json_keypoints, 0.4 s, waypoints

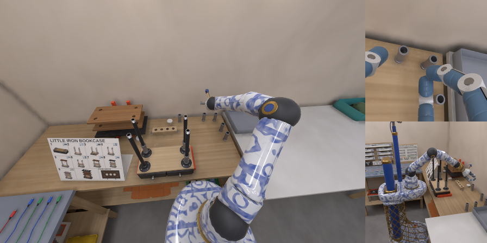R 710 -136 1054, 74 -25 -62, -32 -95 0, 33, tips 0 -56 147, 7 4 147, -7 4 147. Base. Head -6 46. Camera 20 143 1608, 70 -7 -72, -10 -100 0
{"arm": {"points": [621.1, -106.5, 1128.6, 718.6, -111.2, 1054.0, 701.9, -161.2, 1053.9], "thumb": [0.0, -56.0, 146.5], "index": [7.5, 4.4, 147.0], "middle": [-7.3, 4.1, 147.1]}, "base": [0.0, 0.0, 0.000], "head": [-0.100, 0.798]}

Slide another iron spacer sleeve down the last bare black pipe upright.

{"arm": {"points": [662.5, -22.3, 1011.7, 761.0, 1.0, 942.1, 759.3, -50.9, 941.7], "thumb": [0.0, -55.8, 146.5], "index": [6.7, 4.3, 146.6], "middle": [-6.8, 4.2, 146.9]}, "base": [0.0, -0.2, 0.000]}
